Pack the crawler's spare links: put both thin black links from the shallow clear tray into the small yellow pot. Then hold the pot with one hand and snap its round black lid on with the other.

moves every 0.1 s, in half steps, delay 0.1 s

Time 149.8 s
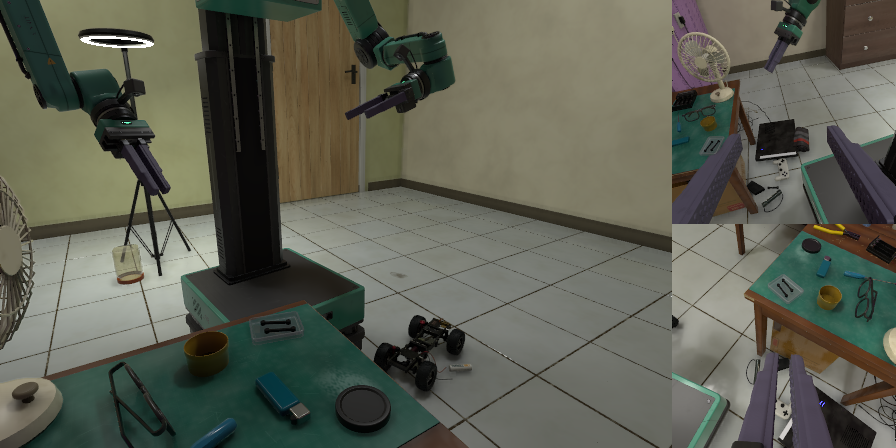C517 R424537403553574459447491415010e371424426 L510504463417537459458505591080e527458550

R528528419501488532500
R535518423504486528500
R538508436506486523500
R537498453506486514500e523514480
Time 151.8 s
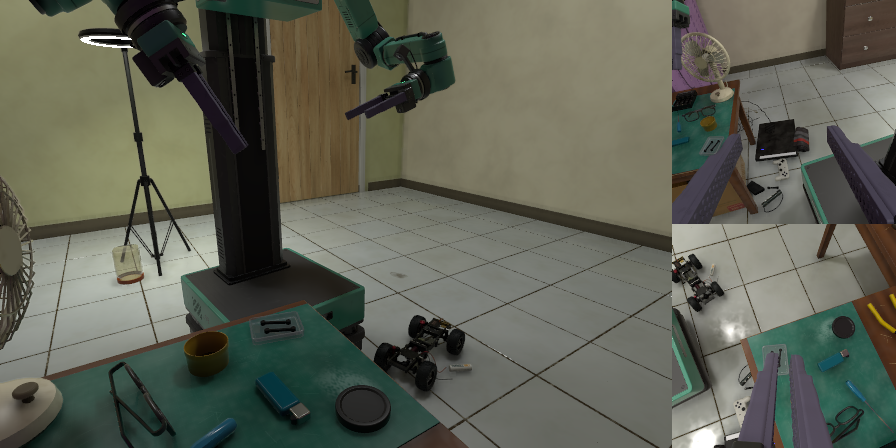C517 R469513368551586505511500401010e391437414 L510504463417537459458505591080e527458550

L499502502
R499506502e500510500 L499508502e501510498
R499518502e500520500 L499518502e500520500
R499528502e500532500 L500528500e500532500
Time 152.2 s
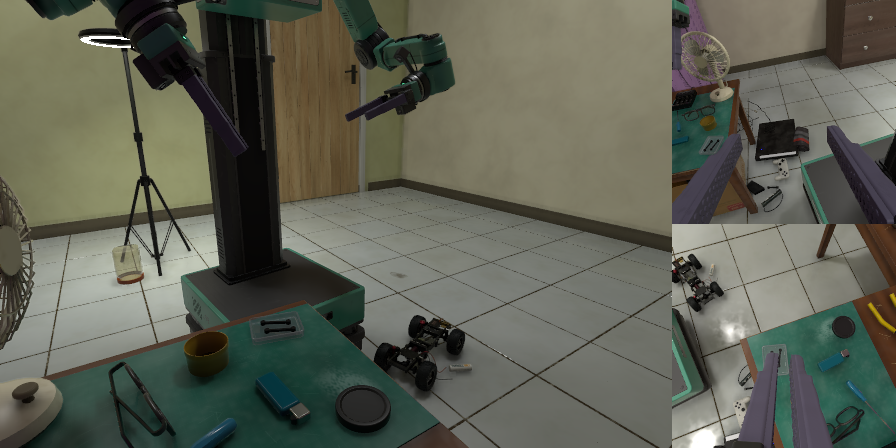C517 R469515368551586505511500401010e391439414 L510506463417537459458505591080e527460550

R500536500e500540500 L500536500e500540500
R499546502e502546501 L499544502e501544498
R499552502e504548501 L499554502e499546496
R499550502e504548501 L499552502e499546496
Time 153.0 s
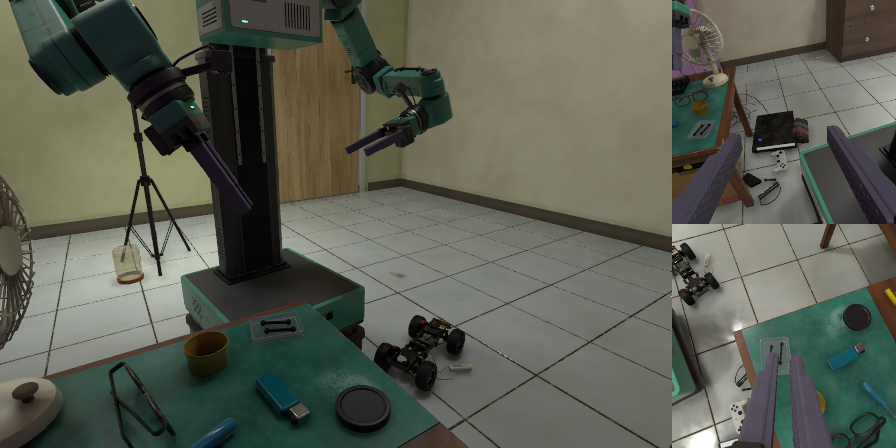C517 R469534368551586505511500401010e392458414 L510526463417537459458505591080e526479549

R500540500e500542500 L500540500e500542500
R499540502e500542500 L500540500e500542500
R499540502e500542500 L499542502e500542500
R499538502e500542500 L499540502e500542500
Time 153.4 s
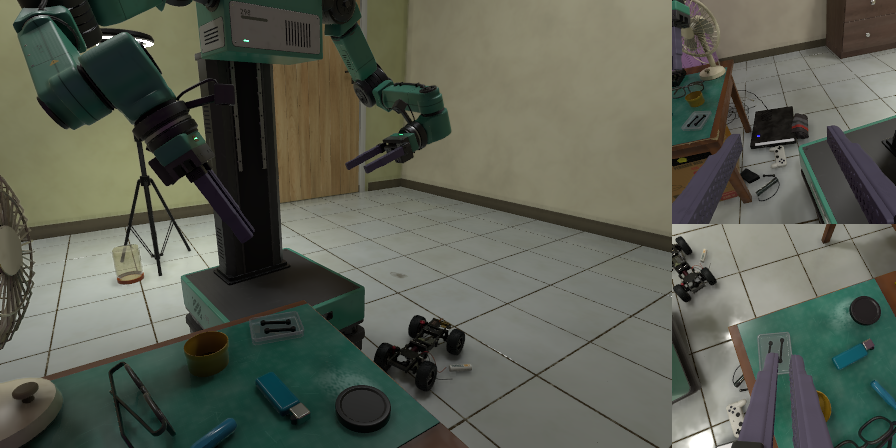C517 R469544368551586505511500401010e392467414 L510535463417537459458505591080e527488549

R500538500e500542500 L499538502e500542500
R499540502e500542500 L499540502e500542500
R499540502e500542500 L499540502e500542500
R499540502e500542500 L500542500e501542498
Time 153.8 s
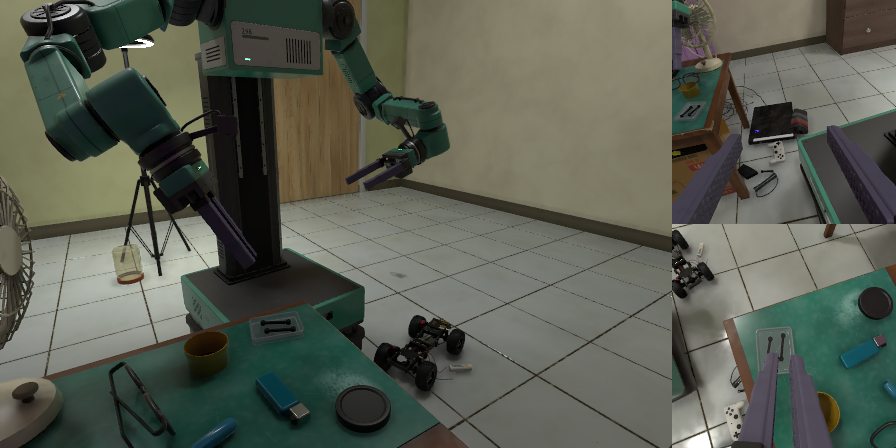C517 R469553368551586505511500401010e392476414 L510544463417537459458505591080e526497549

R500540500e502544501 L500542500e501542498
R500540500e500542500 L499540502e500542500
R499540502e500542500 L499538502e500542500
R499538502e500542500 L499538502e500542500
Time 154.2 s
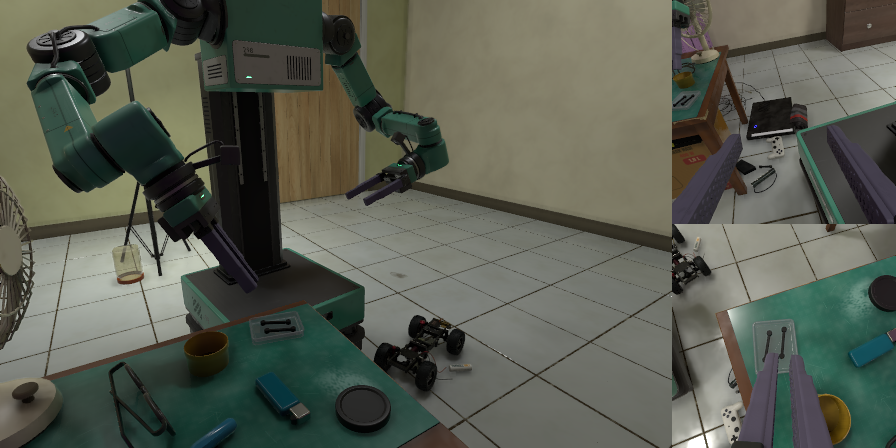C517 R469562368551586505510500401010e392485414 L510553463417537459458505591080e527506549

R499534502e498540499 L500534500e502540501
R500526500e496534499 L500526500e503536503
R500514500e498520499 L499516502e501522502
L499506502
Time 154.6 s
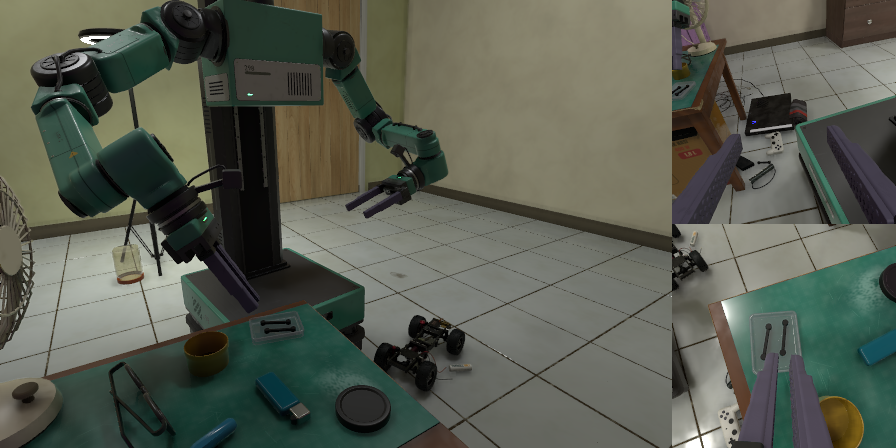C517 R469568368551586506511500401010e391492414 L510559463417537459458505591080e527513550

hold
hold
hold
R517514505
R536526506
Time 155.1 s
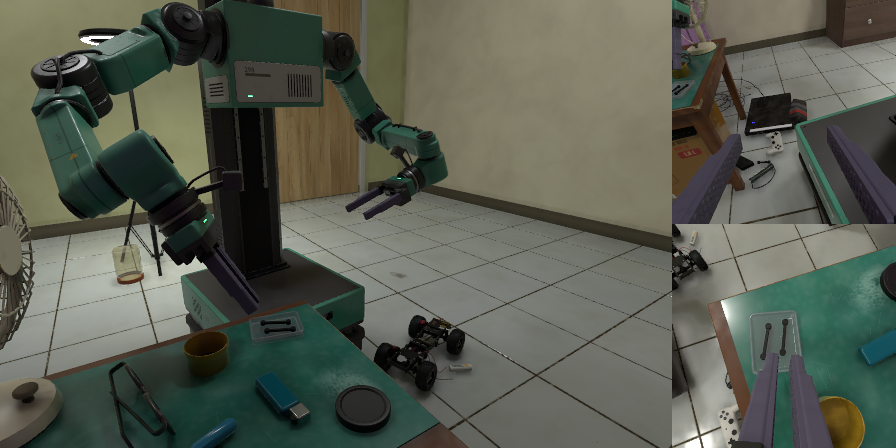C517 R469568368551586505510500401010e392493414 L510559463417537459458505591080e527513550

R546532507
R541530508
R525526505
R508520502
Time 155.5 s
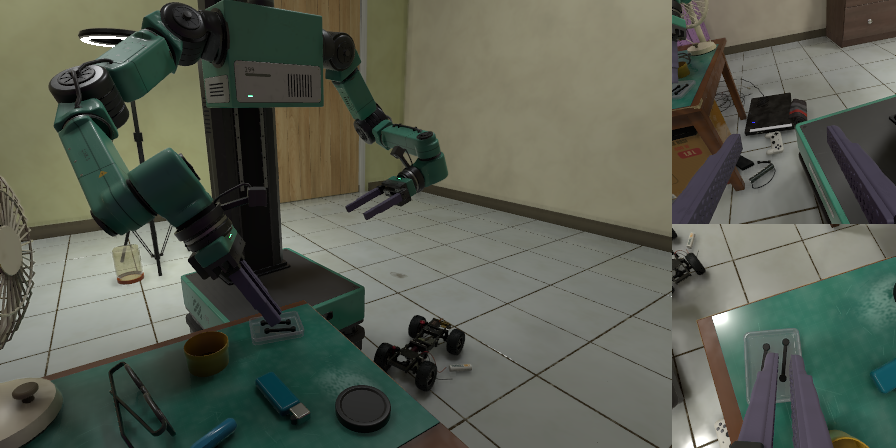C517 R478575370551586506511500401010e400498413 L510559463417537459458505591080e527513550

R500510500
R499504502
hold
hold
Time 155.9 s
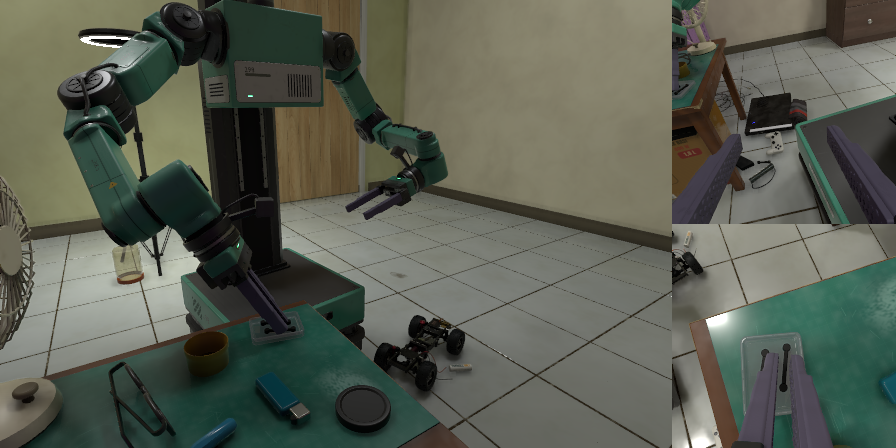C517 R478577370551586505511500401010e400498414 L510559463417537459458505591080e527513550

R498498499500500500490
hold
hold
hold
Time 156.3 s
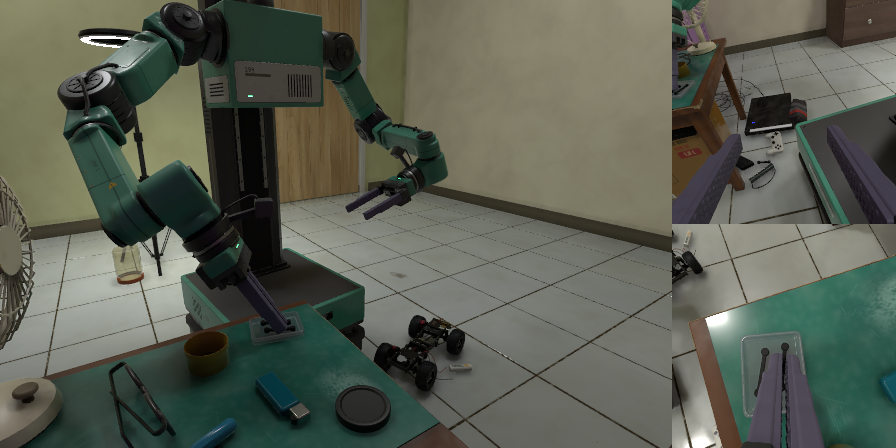C517 R478577370551586506511500401003e400498414 L510559463417537459458505591080e527513550

R499496502500502500500
R499478502500506506500
R496460501500508515500
R486448492501512523500
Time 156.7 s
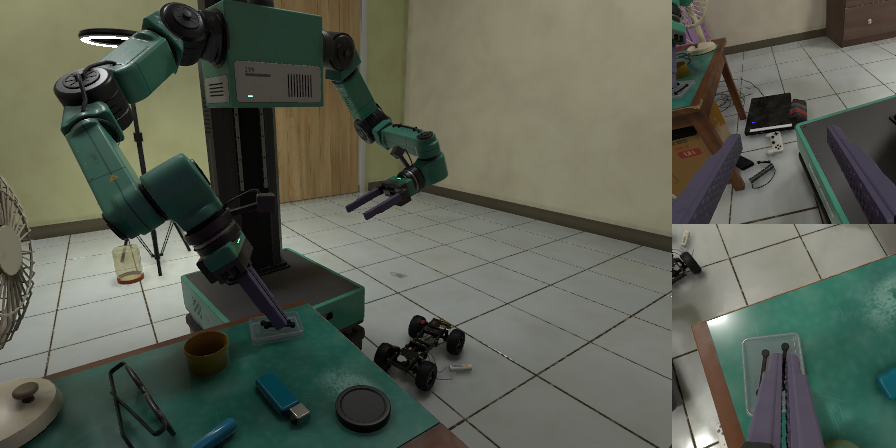C517 R478573370547588504507500400003e399495412 L510559463417537459458505591080e527513550

R474450482502518528500
R457466468502520530500
R442484456501520532500
R436498450503520532500
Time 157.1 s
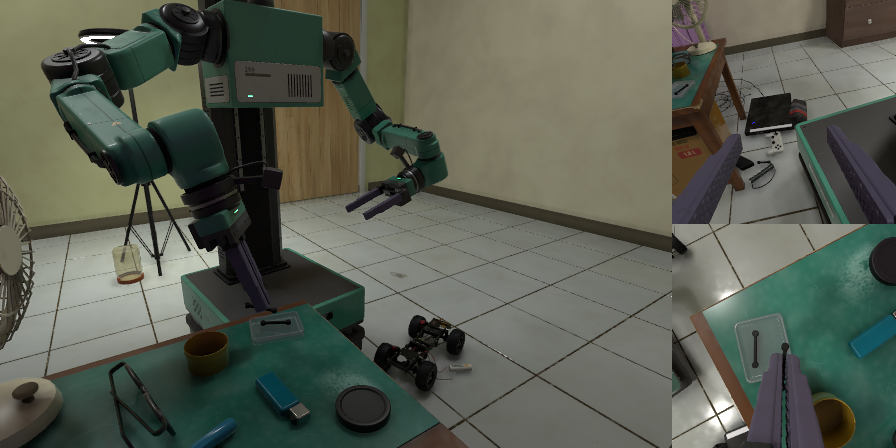C517 R469566363527596499493501400003e400489408 L510559463417537459458505591080e527513550

R436504448504520530500
R445502454501516525500
R458500467498512520500
R475500484498506512500
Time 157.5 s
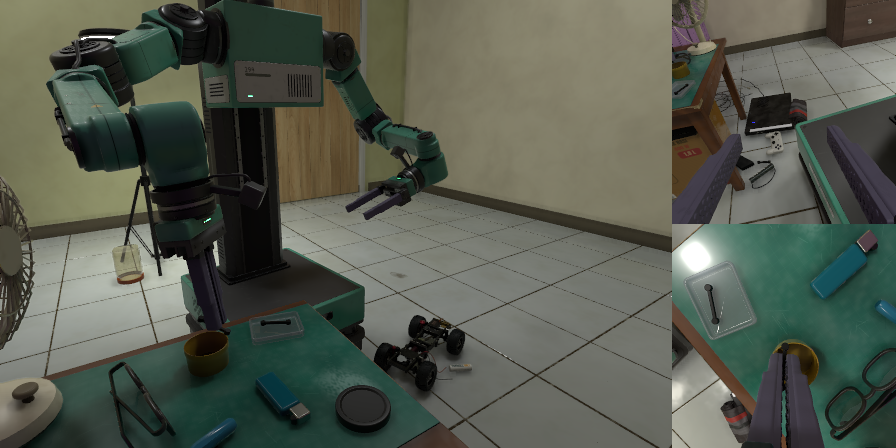C517 R458567353509600499480500402003e406487406 L510559463417537459458505591080e527513550

hold
hold
hold
hold
R502510499
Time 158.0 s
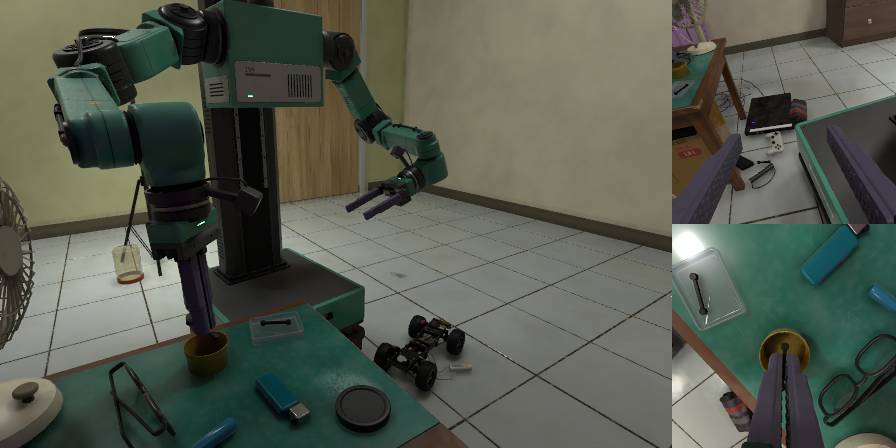C517 R457567353507600498480500402003e406487405 L510559463417537459458505591080e527513550

R505520497
R506524500
R504522501
R502520501
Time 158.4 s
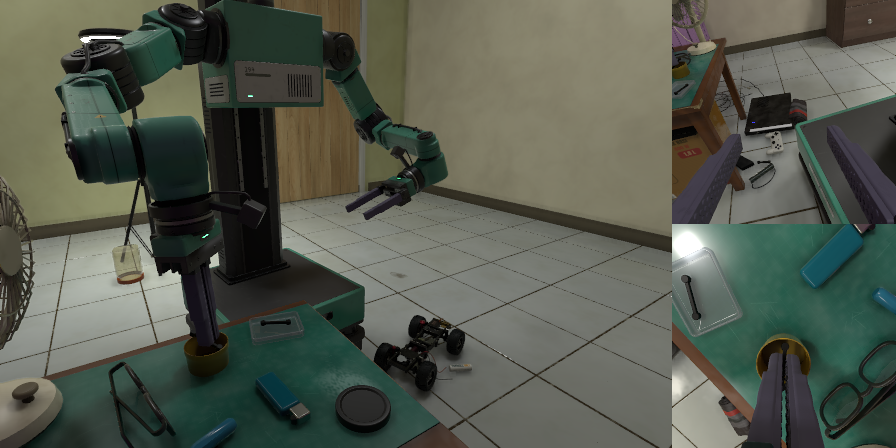C517 R458572352507600499480500402003e410489406 L510559463417537459458505591080e527513550

R500518500
R502512501
R500506500500500500510
R499502502500500500507
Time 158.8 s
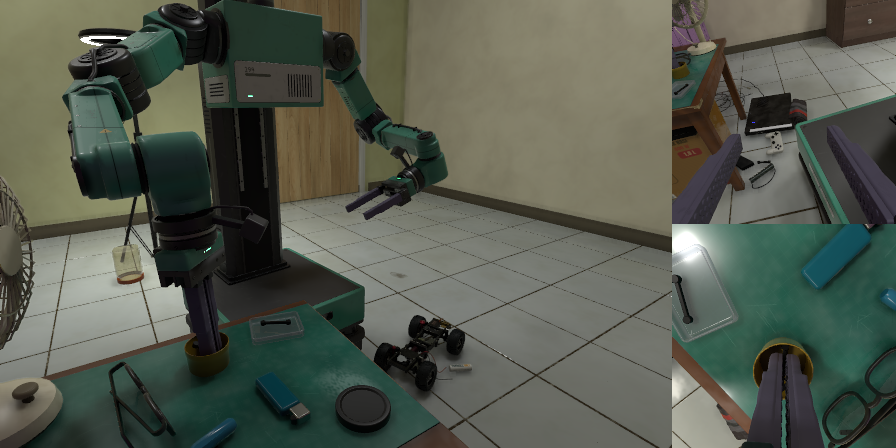C517 R458575352507600499480500402003e412490406 L510559463417537459458505591080e527513550

hold
hold
R500494500
R500480500
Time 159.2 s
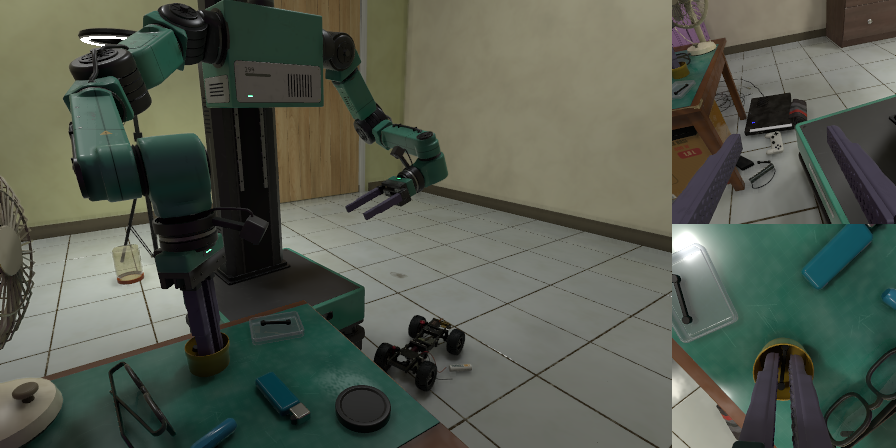C517 R458575352507600499480500402010e411490406 L510559463417537459458505591080e527513550

R504462501
R508450509500498494500
R511452520499494489500
R513472533497488480500
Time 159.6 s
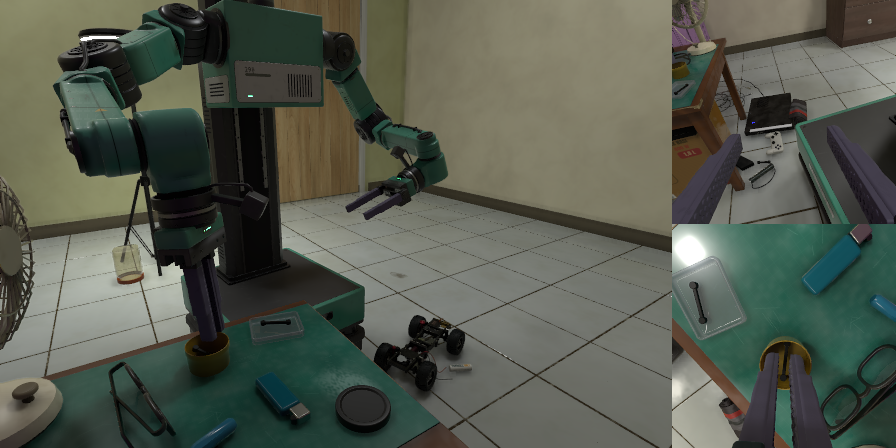C517 R459566354511599498482500402010e405487406 L510559463417537459458505591080e527513550

R518492543498486472500
R519504549499484468500
R518506551499482468500
R518508551499482468500
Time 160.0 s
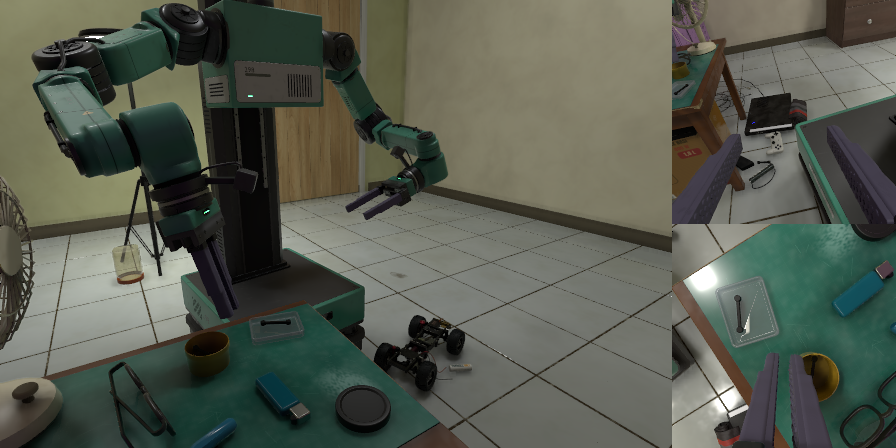C517 R463566364531595499494501400010e393487410 L510559463417537459458505591080e527513550

R518508551499484468500
R516506544498486472500
R512506537499488477500
R508504521
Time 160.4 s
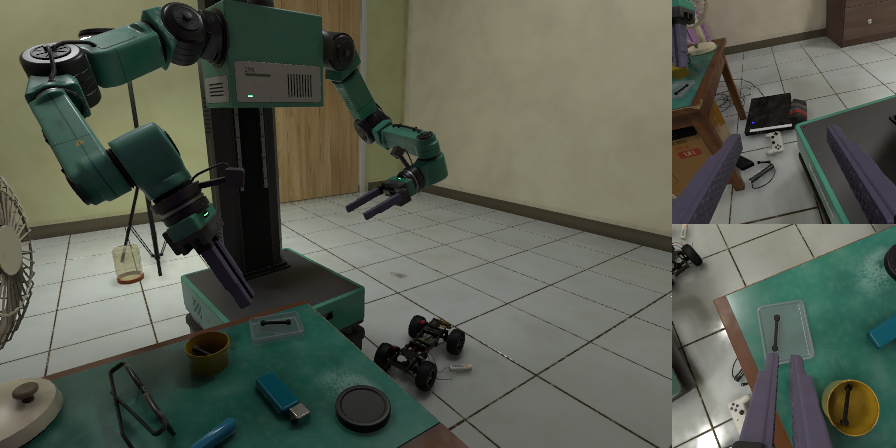C517 R467568373550587502504500400010e386488415 L510559463417537459458505591080e527513550

R502500509499498496500
hold
R500498500
R504502501
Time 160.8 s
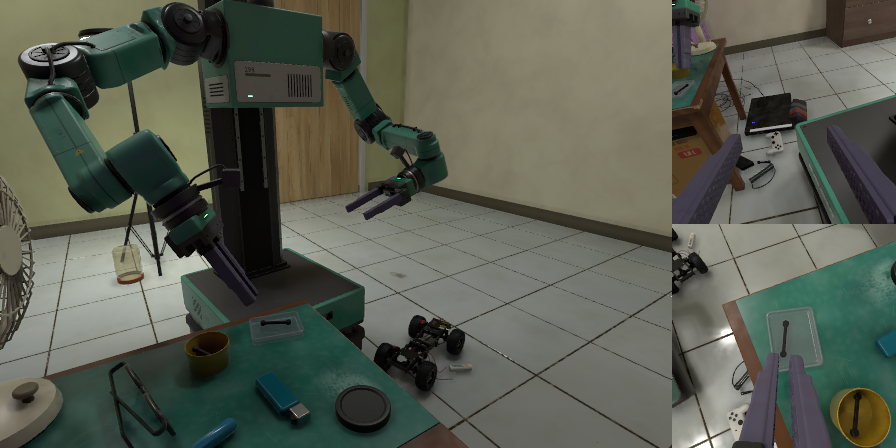C517 R467568374551586502505500400010e386488415 L510559463417537459458505591080e527513549

R518512501
R535524502
R544530500
R539530501500500500500
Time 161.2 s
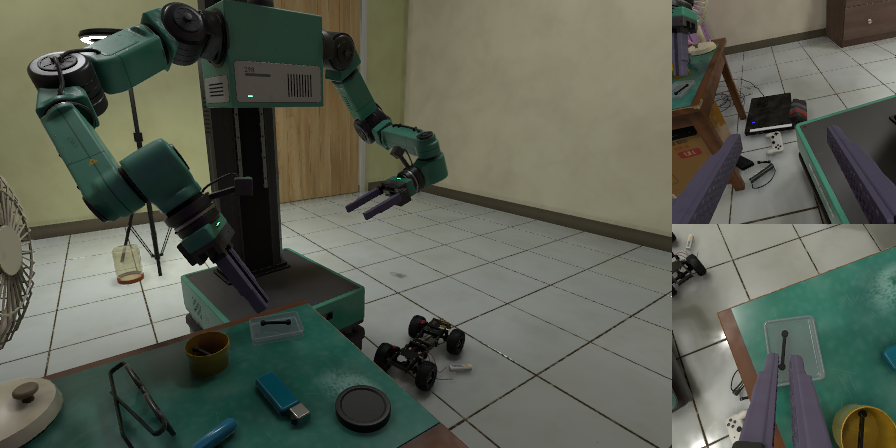C517 R473573374551586503506500400010e391493414 L510559463417537459458505591080e527513550

R525524501
R508516500
R500510500
hold
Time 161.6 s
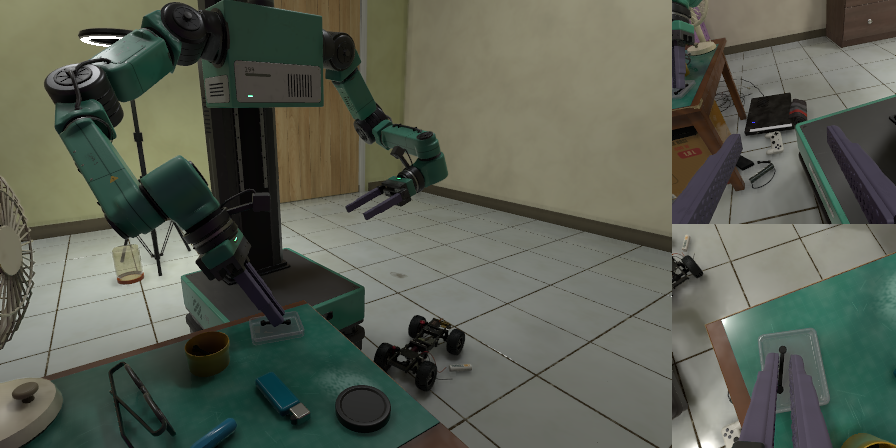C517 R477577374551586503505500400010e395496414 L510559463417537459458505591080e527513550

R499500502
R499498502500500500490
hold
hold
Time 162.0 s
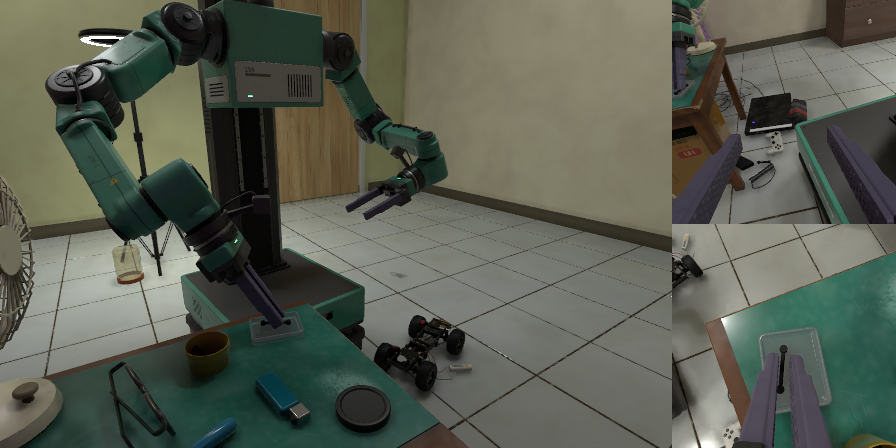C517 R477577374551586503505500400003e395496414 L510559463417537459458505591080e527513550

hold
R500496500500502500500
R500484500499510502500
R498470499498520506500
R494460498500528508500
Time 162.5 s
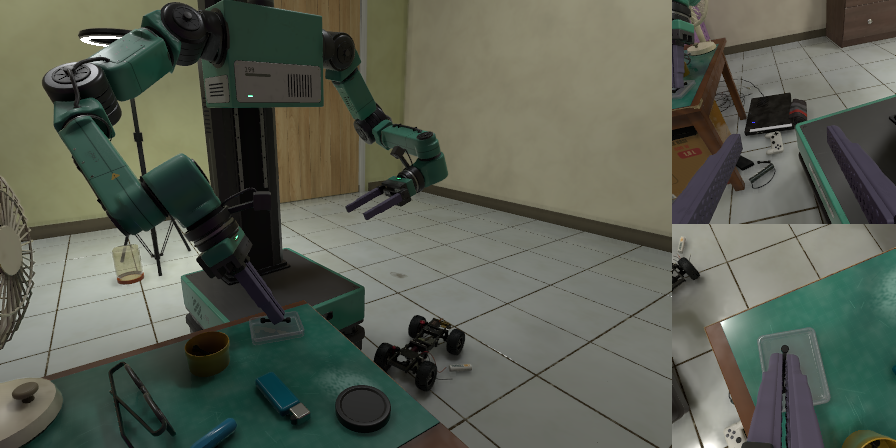C517 R477574374550587499498500400003e393493414 L510559463417537459458505591080e527513550

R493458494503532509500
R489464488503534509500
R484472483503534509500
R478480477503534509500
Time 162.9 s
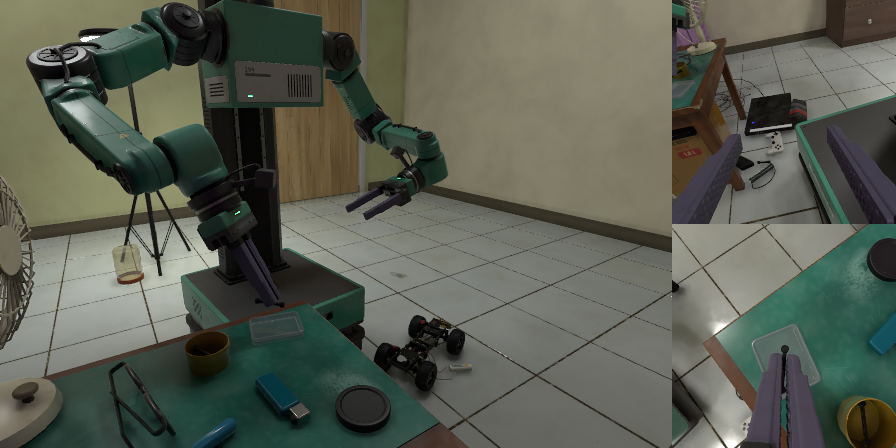C517 R474567371542590489474500404004e390487412 L510559463417537459458505591080e527513549

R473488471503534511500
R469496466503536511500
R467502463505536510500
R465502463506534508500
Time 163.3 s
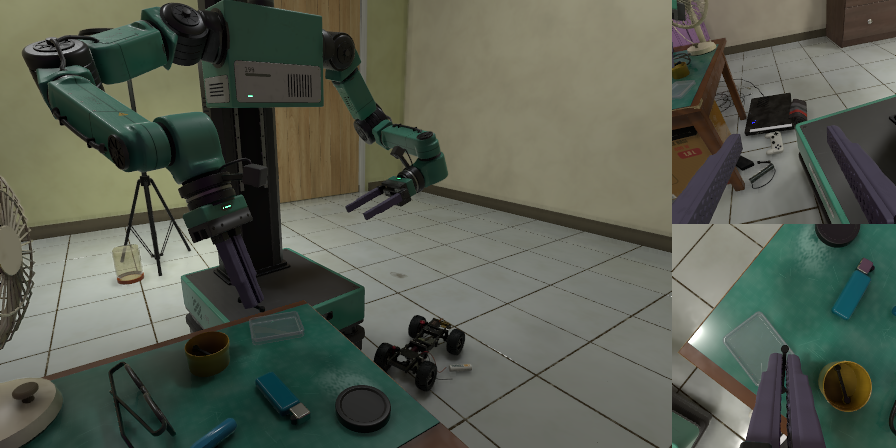C517 R468566364532593482450501414004e391486411 L510559463417537459458505591080e527513550

R465502463506534508500
R465500463506534508500
R467502463506534508500
R469502466504530507500
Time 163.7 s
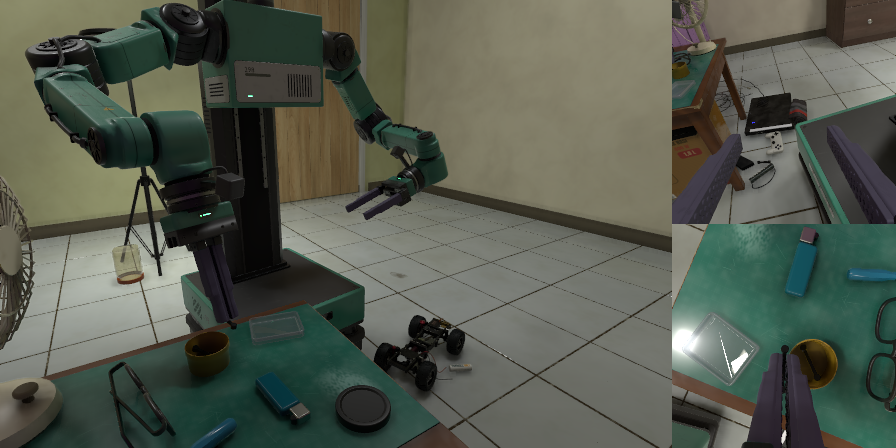C517 R461566356521596480429501429003e394486410 L510559463417537459458505591080e527513550

R475500472505524506500
R486498485501514502500
R495498496499506502500
hold
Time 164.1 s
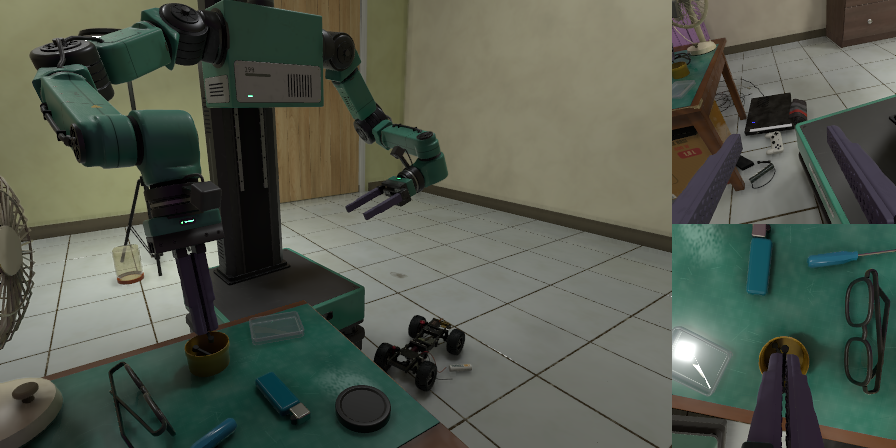C517 R457567352516597480421500438003e396487409 L510559463417537459458505591080e527513550

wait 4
R499496502
hold
hold
hold
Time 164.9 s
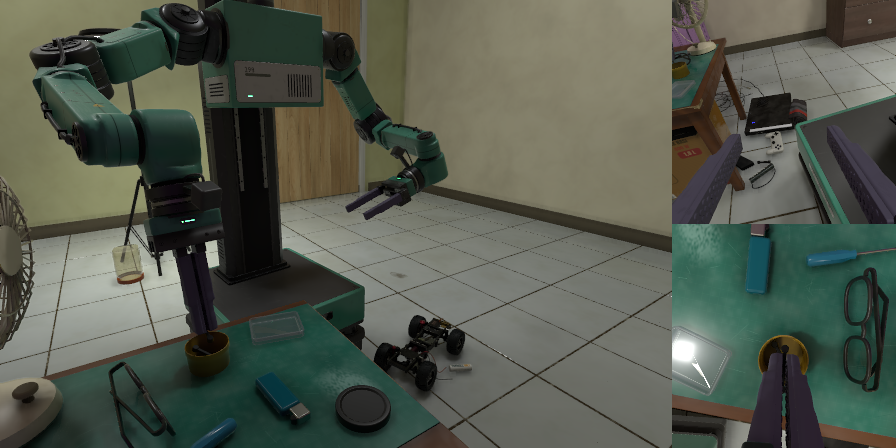C517 R457567352516597480421500438003e395486409 L510559463417537459458505591080e527513550

R502512499
R503524497
R503526497
R503520497499500498500
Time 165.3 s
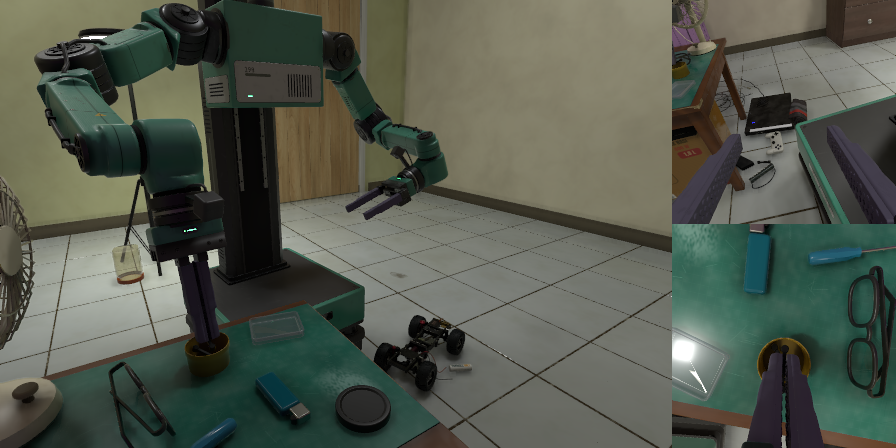C517 R458571351516597480421500438003e398488409 L510559463417537459458505591080e527513550

R502510499492500493500
R501502498483500487500
R498500499476500482500
R499500502475500480500
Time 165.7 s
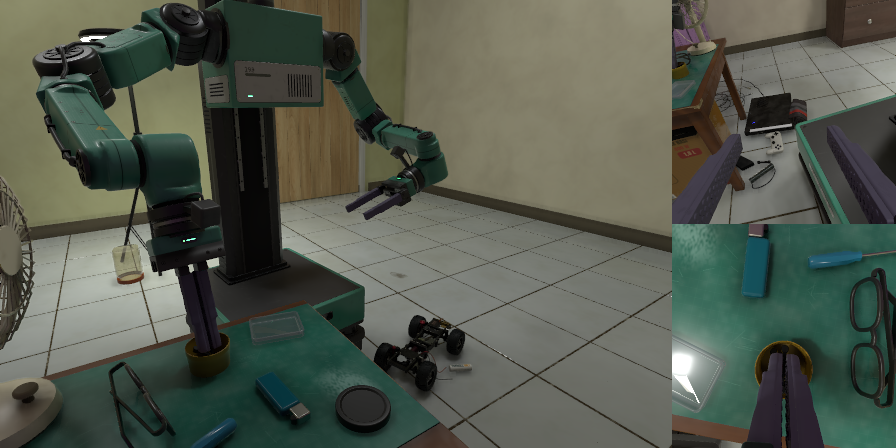C517 R458572351524592470421500438003e393488411 L510559463417537459458505591080e527513550

R499500502478500483500
R499500502485500487510
R499500502493500494507
hold
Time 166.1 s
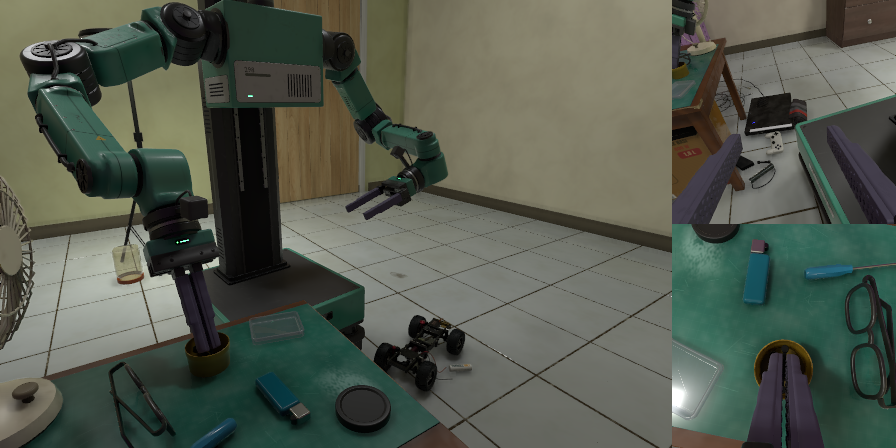C517 R458573351532586460421500438013e388487413 L510559463417537459458505591080e527513550

hold
hold
hold
R499494502
R499478504
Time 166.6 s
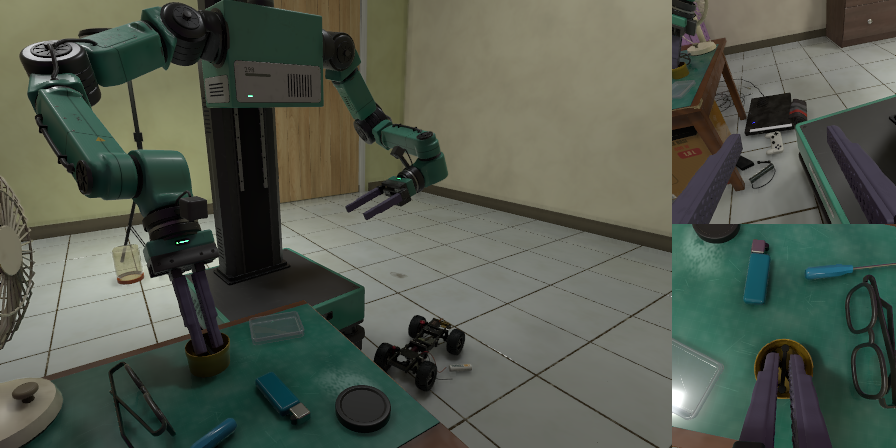C517 R458573351532586460422500438009e388487413 L510559463417537459458505591080e527513550

R501458502
R518450497500498500500
R541456489500496500540
R571478479500496500540
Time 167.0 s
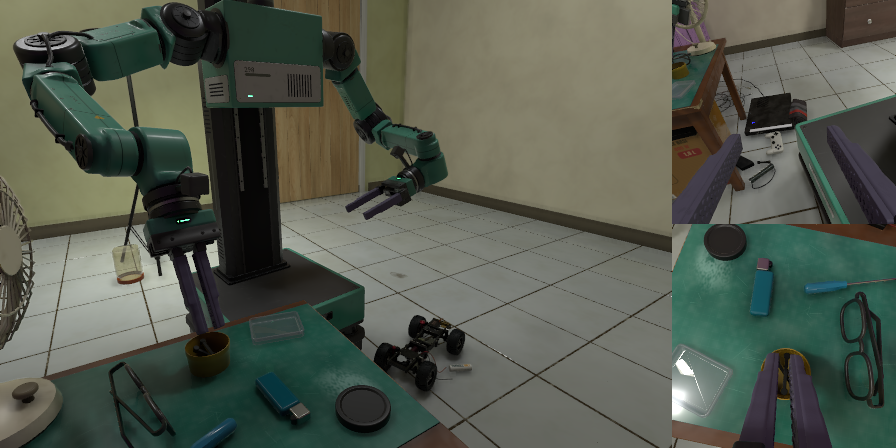C517 R462564350533586460422500437011e388484412 L510559463417537459458505591080e527513550

R591498469498496499540
R603508464498494499533
R605508464498494499500
R605508464498494499500
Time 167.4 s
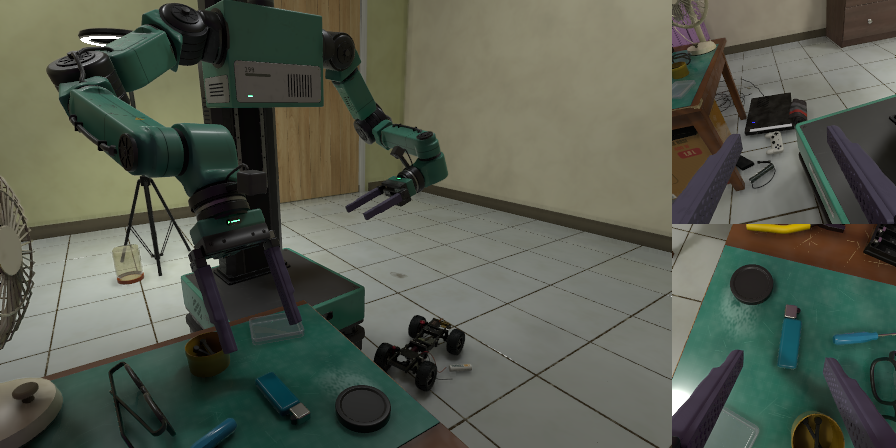C517 R483565343535585461425501434075e407493408 L510559463417537459458505591080e527513550

R598508465498496499500
R579506471496496499500
R558504482
R529502492498498499500
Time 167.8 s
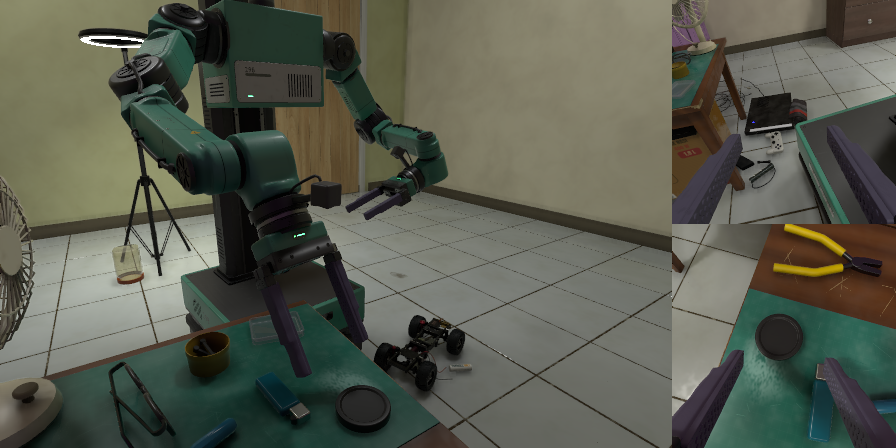C517 R500567337536585462427500432075e429494408 L510559463417537459458505591080e527513550

R509500498
hold
hold
hold
hold
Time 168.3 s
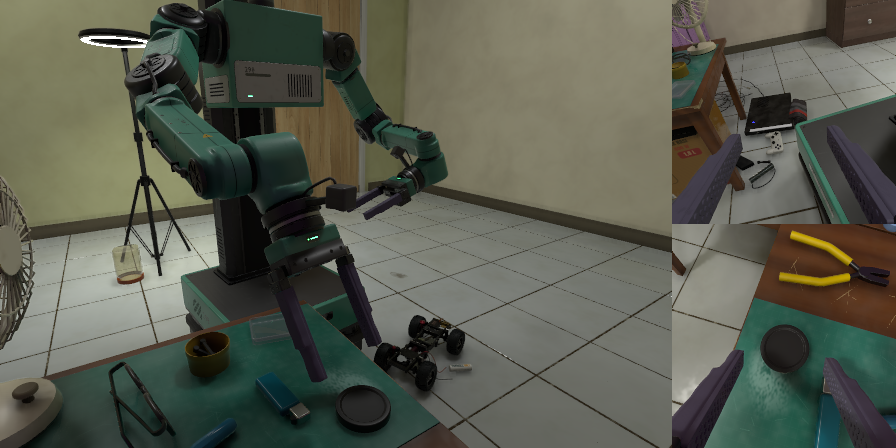C517 R501567337536585462427500431075e431493408 L510559463417537459458505591080e527513550

hold
R499496502e495506496 L499496502e501508502
Re491510495 Le503512505
hold
Re493510496 L500498500e503512503
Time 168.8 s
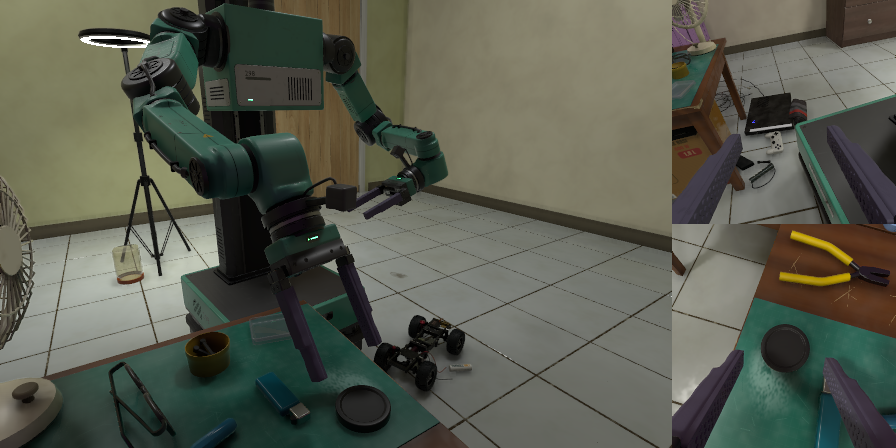C517 R501567337536585462427500431075e429495407 L510559463417537459458505591080e527515551

Re491514495 Le505516506
Re489518495 Le505520506
R498496499e489518495 Le505520506
Re489520495 Le504522507
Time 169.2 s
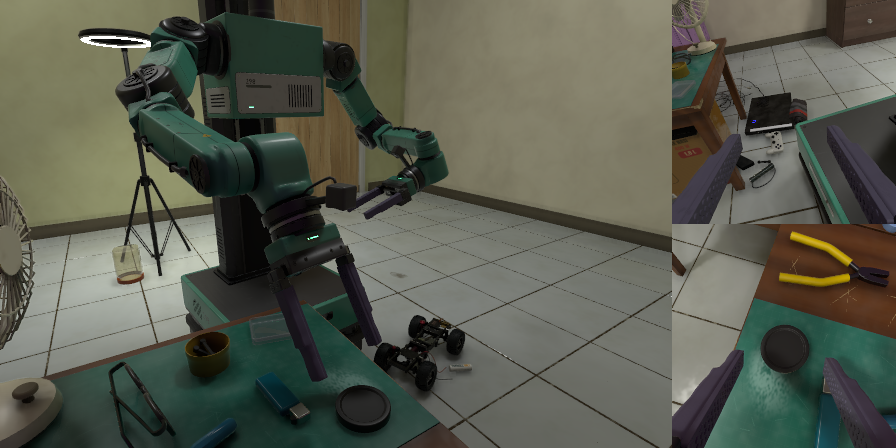C517 R501567337536585462427500431075e427498406 L510559463417538459458505591080e528518552

Re489520495 Le504522507
Re491522495 Le507524506
Re491524495 Le507526506
Re490524493 Le507528506
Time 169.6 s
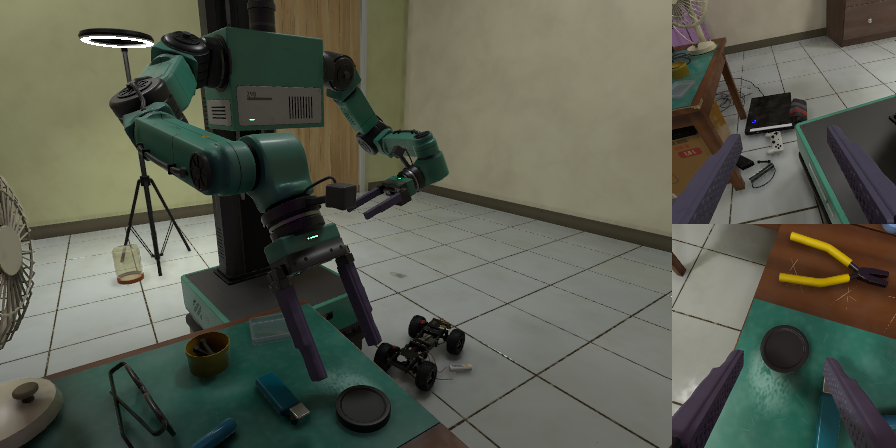C517 R501567336536585462427500431075e424503405 L510559463417538459458505591080e529523554

Re492524493 Le507530506
Re492526493 Le507532506
Re493528494 Le507534504
Re493530494 Le509534505
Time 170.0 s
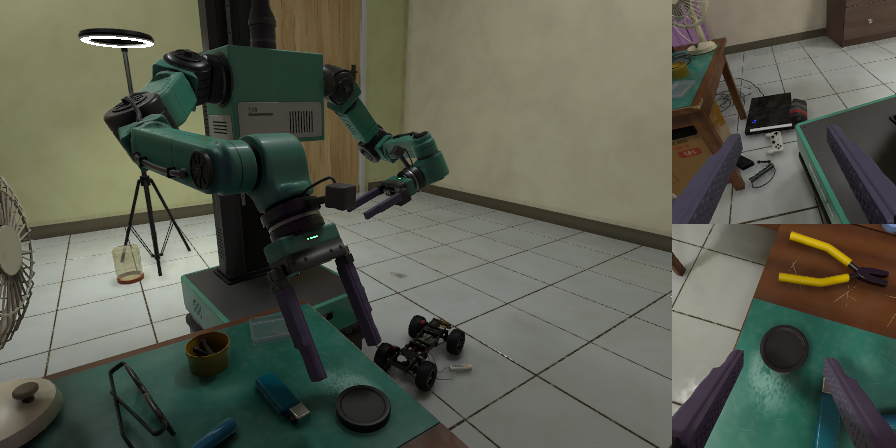C517 R501567337536585462427500431075e422509403 L510559463417538459458505591080e531530555

Re495530494 Le509534505
Re495530494 Le508536502
Re497528495 Le508536502
Re497528495 Le508536500
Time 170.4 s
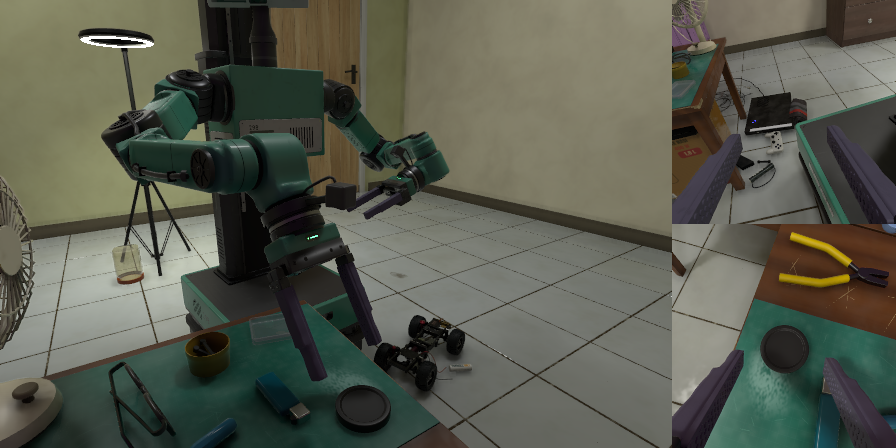C517 R501567337536585462427500431075e421515402 L510559463417538459458505591080e532537556

Re499528496 Le508536500
Re499528496 Le509536498
Re501528496 Le509536498
Re501528496 Le509536497
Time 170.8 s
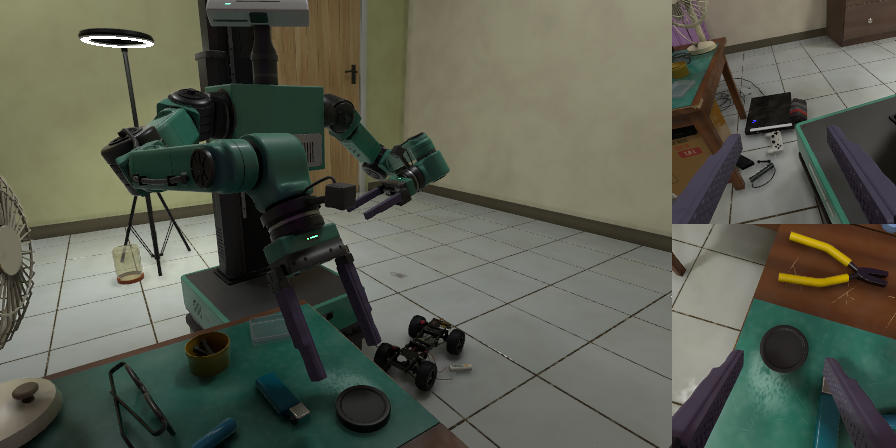C517 R501567337536585462427500431075e421521401 L510559463417538459458505591080e534545557

Re501528496 Le509536497
Re503528497 Le512536495
Re503528497 Le512536495
Re504526499 Le512536493
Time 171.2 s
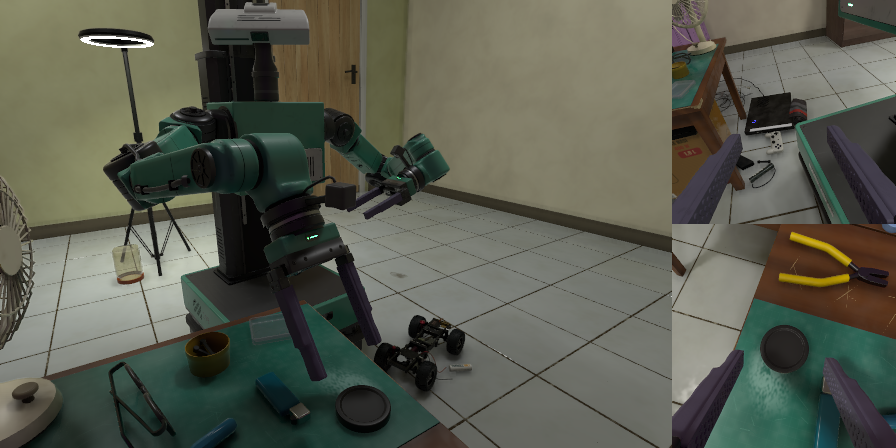C517 R501566336536585462427500431075e421527400 L510559463417538459458505591080e537553556

Re505526497 Le512534493
Re505526497 Le512534493
Re507526498 Le513534491
Re507526498 Le513534491
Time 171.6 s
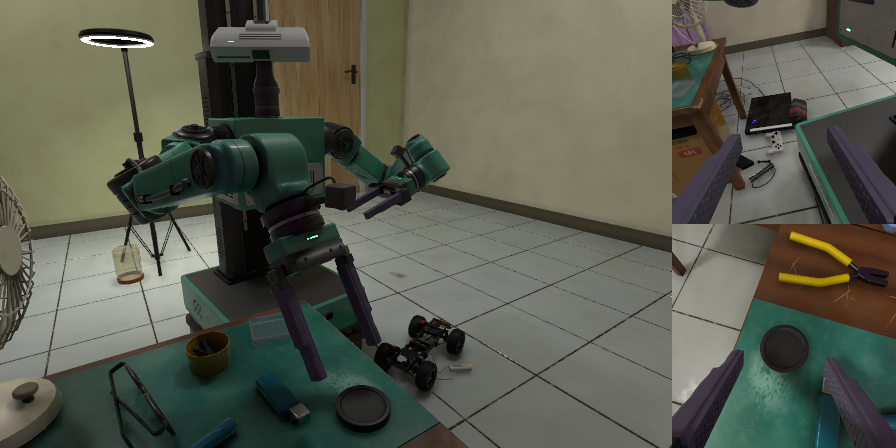C517 R501566337536585462427500431075e422532400 L510559463417538459458505591080e539560554

Re507524498 Le513532491
R499498502e507522498 Le513528491
Re506518500 Le511524493
Re504516499 Le510520495
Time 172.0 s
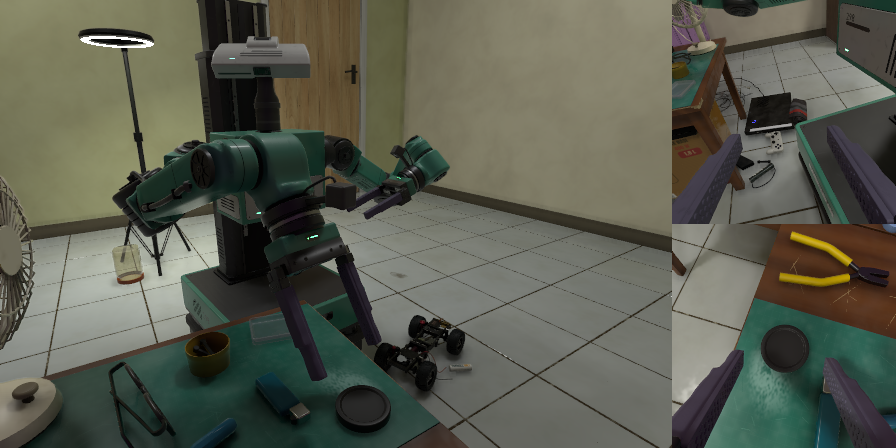C517 R501566337536585462427500431075e423537400 L510559463417538459458505591080e542566553

Re504512499 Le508516494
R500500500e504512499 Le507514496
R500500500e504510499 Le506512495
Re504510499 Le505512497
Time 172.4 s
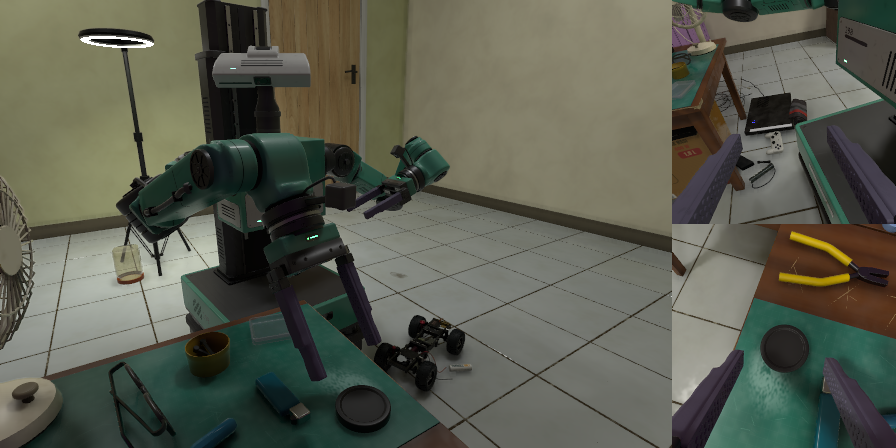C517 R501567337536585462427500431075e424539400 L510559463417537459458505591080e544569552

hold
Re502506501 L498502501e502506499
hold
L500500500
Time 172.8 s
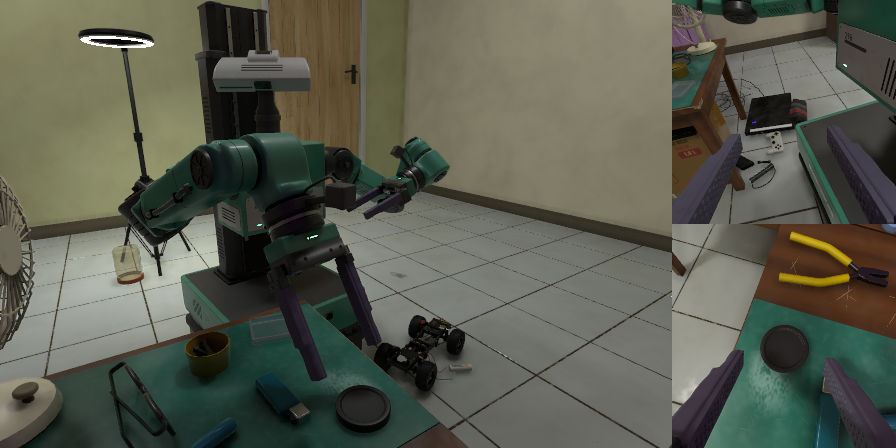C517 R501567337536585462427500431075e425540400 L510559463417537459458505591080e544570551

hold
hold
R500502500
R506514493
